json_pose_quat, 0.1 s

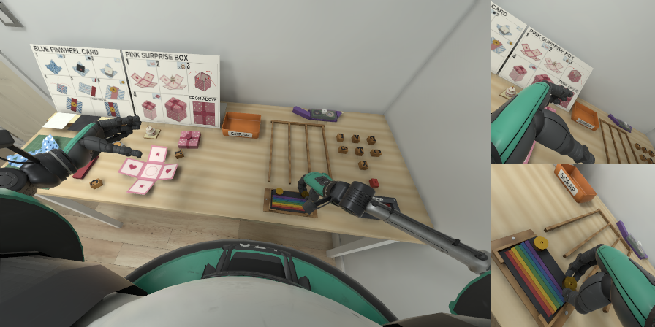R 352 -170 45, 0 0 -100, 92 38 0, 17, tips 16 31 123, 24 62 125, 6 63 125, -10 43 56, -22 42 51. L 350 321 285, 43 -84 -34, -90 -44 -4, 96, tips 15 12 123, 21 -106 124, 4 -106 125, -13 -107 122, -28 -104 102. Base. Camera 81 8 618, 55 7 -84, 12 -99 0
{"right": {"position": [0.352, -0.170, 0.045], "rotation": [0.001, 0.555, 0.832, 0.000], "gripper": 0.017, "thumb": [0.016, 0.031, 0.123], "index": [0.024, 0.062, 0.125], "middle": [0.006, 0.063, 0.125], "ring": [-0.010, 0.043, 0.056], "little": [-0.022, 0.042, 0.051]}, "left": {"position": [0.350, 0.321, 0.285], "rotation": [0.292, 0.688, -0.441, 0.497], "gripper": 0.096, "thumb": [0.015, 0.012, 0.123], "index": [0.021, -0.106, 0.124], "middle": [0.004, -0.106, 0.125], "ring": [-0.013, -0.107, 0.122], "little": [-0.028, -0.104, 0.102]}, "base": [0.000, 0.000, 0.000]}

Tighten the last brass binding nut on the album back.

{"right": {"position": [0.351, -0.171, 0.044], "rotation": [0.001, 0.669, 0.743, 0.000], "gripper": 0.002, "thumb": [0.018, 0.058, 0.112], "index": [0.021, 0.048, 0.120], "middle": [0.005, 0.047, 0.118], "ring": [-0.010, 0.044, 0.056]}, "left": {"position": [0.349, 0.321, 0.285]}}
